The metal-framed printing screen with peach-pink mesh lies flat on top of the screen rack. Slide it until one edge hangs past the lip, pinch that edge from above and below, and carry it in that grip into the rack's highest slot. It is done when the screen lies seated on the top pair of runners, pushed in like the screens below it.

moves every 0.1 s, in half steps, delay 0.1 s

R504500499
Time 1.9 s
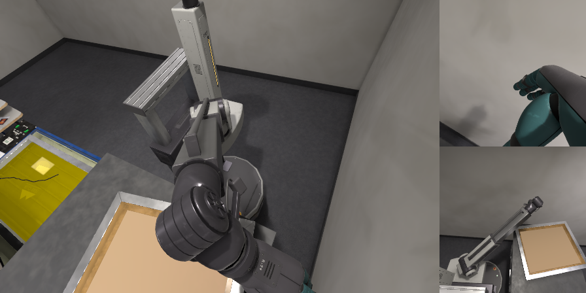C554 R503613255501600500588499453093t515490622i521603619m504605623r487605619l472601598e474577286

R502504499
R502518501e501518502
R504534501e502534501
R504548501e501546502
R502552499e498552501
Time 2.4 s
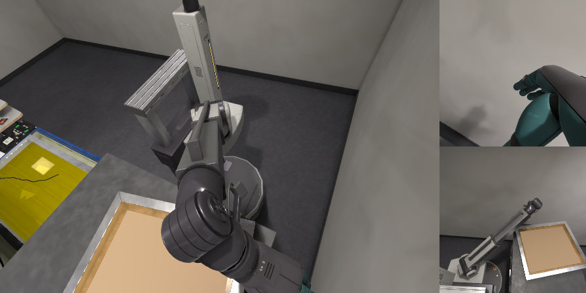C554 R503619255501600500588499453093t515490622i521603619m504605623r487605619l472601598e474581286

R502548499e500548500
R504544499e500544500
R504544499e502544499
R504542499e500542500
R502530501e500532500
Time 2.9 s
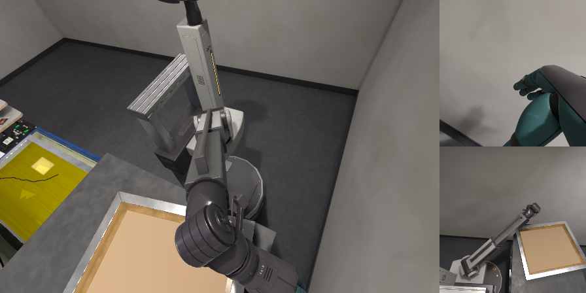C554 R503632255501600500588499453093t515490622i521603619m504605623r487605619l472601598e474594286

R502514501
hold
hold
hold
hold
R471500515503514503500t500501500i500499501m500498500r500498500l500499501
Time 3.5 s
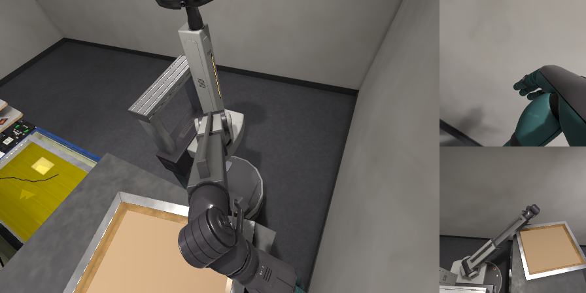C554 R503634255501600500588499453093t515490622i521603619m504605623r487605619l472601598e474598286

R439500528508528506500t500505500i500496501m500495500r500495500l500497502
R423500537509534508500t500508500i500492502m500492500r500492500l500494503
R426502538509536508500t500510500i500491503m500490500r500490500l500493504
R426504540508536506500t500511500m500489500r500490500l501492504
R428502539508536506500t500511500i500494501m500489500r500490500l501493503
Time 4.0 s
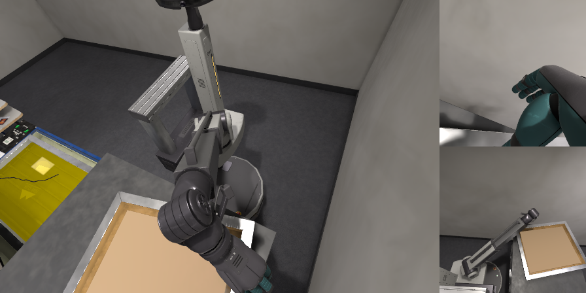C554 R488635262497600506575506434083t515498622i521596621m504597623r488597620l472596601e465597295

R429502541508536506500t500504500i500495501m500495500r500496500l500497501
R433502542508534506500t500502500m500496500r500496500l500497501
R436502544506534507500i500496501
R436504544506536507500t500502500
R438504545506536505500t500501500
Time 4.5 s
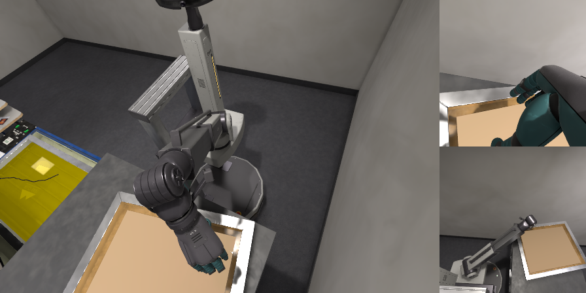C554 R468635274496599514550514414066t515507622i521588623m504586623r488587620l472588605e454597308

R440504546506536505500t500510499i500494500m500497499
R442504546506536505500t500501500i500499500m500501500
R444504545503536503500t500506500i500499500m500499500
R445504549503536503500t500496500i500503499m500501500
R447504548503536503500i500502500
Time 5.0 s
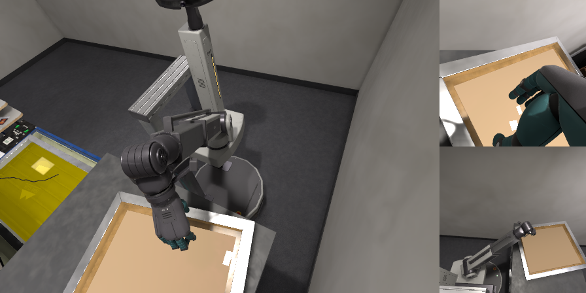C554 R451636286499598519518518403058t515512622i521584623m504585623r488586620l472588605e446599321

R449504548503536503500m500501500
R452506549503536503500
R452506551503536503500
R455506546501534502500
R473504529501520502500
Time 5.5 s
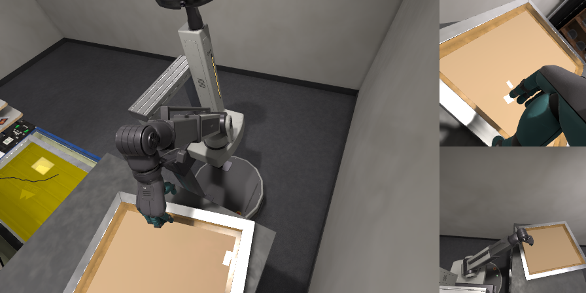C554 R436638299504598520484521403062t515509622i521586623m504586623r488586620l472588605e439601334

R493502510
hold
hold
hold
hold
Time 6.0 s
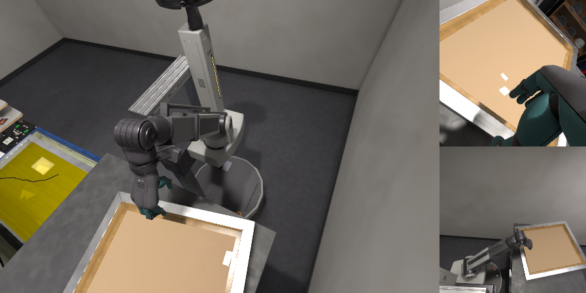C554 R433639303505598520476521405062t515509622i521586623m504586623r488586620l472588605e438601338

R506498498
hold
hold
hold
R505542503488500503500
R506582507479500506500
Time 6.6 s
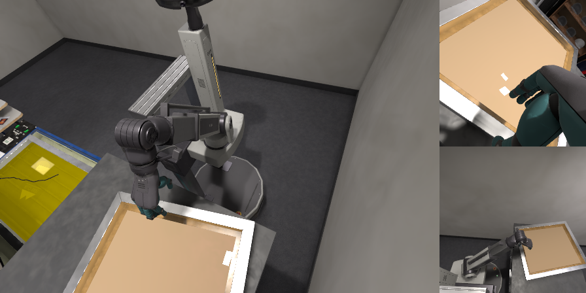C554 R433638303505598520476521405062t515509622i521586623m504586623r488586620l472588605e438601337

R507600510473500508500
R507594510473500508500
R506568507
R504542501494502502500
R501528498
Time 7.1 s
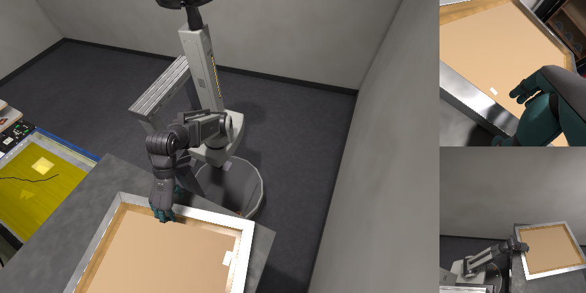C554 R434661305500600501475501403062t515509622i521586623m504586623r488586620l472588605e441627350

R502526499500500500500
R502516499
hold
hold
Rt500503500i500499500m500497500r500497500
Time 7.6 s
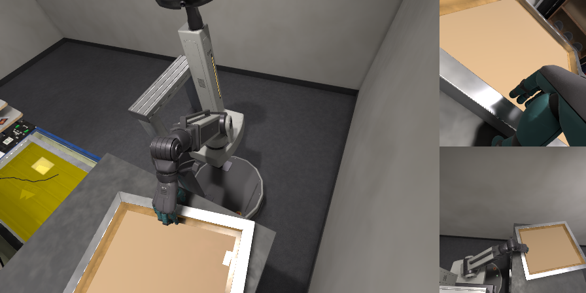C554 R434666305500600500475500403062t515509622i521586623m504586623r488586620l472588605e442632351

Rt500504500i500498500m500495500r500496500l500499501
Rt500504500i500498500m500495500r500496500
Rt500503500i500497500m500495500r500496500l500498501
Ri500497500m500495500r500495500l500496501
Rt500502500m500495500r500495500l500496501
Rt500502500i500498500m500495500r500495500l500496501
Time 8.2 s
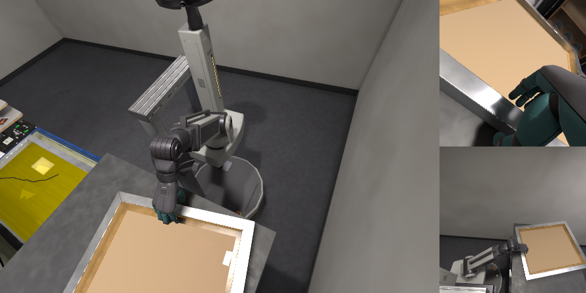C554 R434666305500600500475500403052t515514622i521582623m504579623r488580620l472585606e442631351

Rt500503500i500498500m500495500r500495500
Ri500498500m500495500r500494500
Rt500503500i500498500m500495500r500494500l500497501
Rt500503500i500498500m500495500r500494500
Rt500503500i500498500m499500500r500494500l500496501
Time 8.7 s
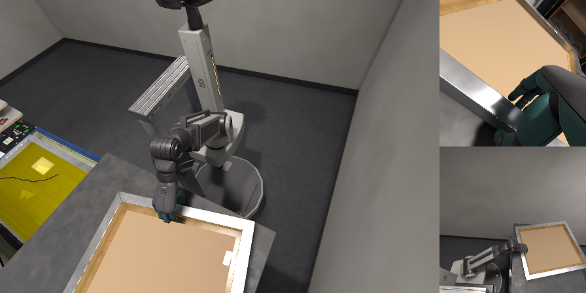C554 R434666305500600500475500403043t515517622i521580623m504571623r488571620l472581607e442631351

Rt500504500i500498500m500501500r500499500l500495501
Rt499504500i500497500l500495501
Rt499505500i500495500r500500499l501494500
Rt500505500i500493500
Rt500505500i500492500l500496500
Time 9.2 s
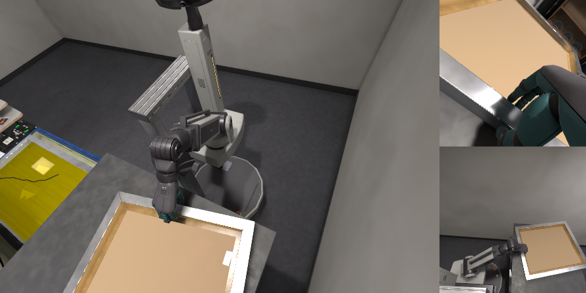C554 R434666304500600500475500403036t515523622i521575623m504571623r488570620l472573608e442631351

Rt500499500i500492500l500494500
Rt500501500i500496500m500499500r500499500l500496500
Rt501515496i500491498m500495499r500498500
Rt503530489i499484496m500491497r500496499
Rt505538483i499478494m500489497r500494499
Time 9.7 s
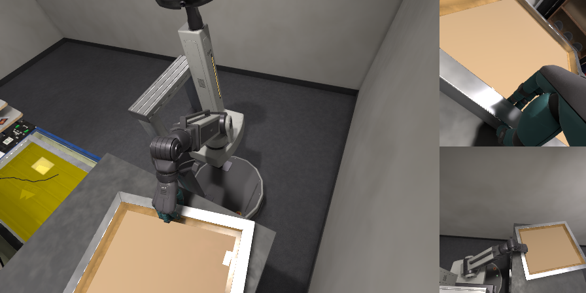C554 R434666304500600500475500403031t515524622i521569624m504570623r487570620l473566608e442631351

Rt505536483m500490496
Rt505536483i499477494m501489496l500498500
Rr501494498
Rr501493498l500499500
hold
R516500491500504500500r500494499
R543500477500510500500
R568500468500512500500
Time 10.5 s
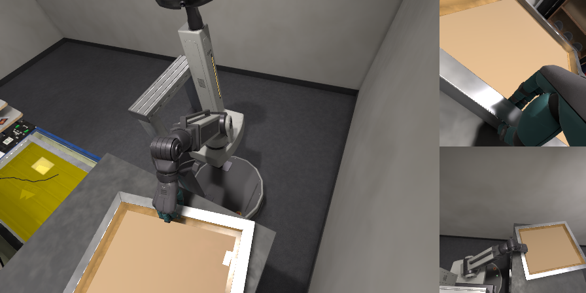C554 R434666304500600500474500403028t514526622i520569623m504569623r487570619l472565608e442632351

R577500472500514500500
R579500479500514500500
R580500489500514500500
R580500498499514498500
R581500506499512498500
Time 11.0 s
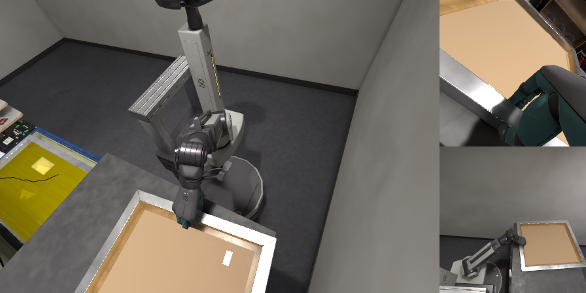C554 R452666299499600500462500407028t513527622i520569623m504570623r487570620l472565608e460631345

R581500514500512500500
R581500520500512500500
R578500525499510498500
R575500530499508498500t507535484r501492498
R575500535501508498500
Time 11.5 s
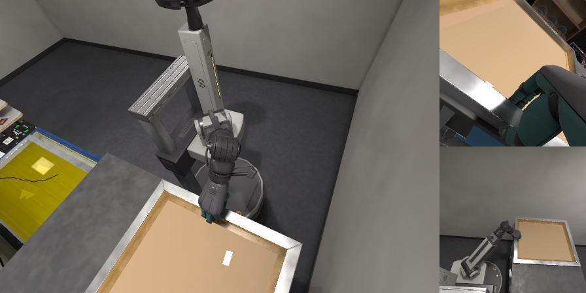C554 R472666302499600499453499412028t513527621i520570623m505571623r487571620l472565608e477631348

R575500537502508499500
R574500539502508499500
R570500542501508498500
R567500545501506498500
R567498545502506499500
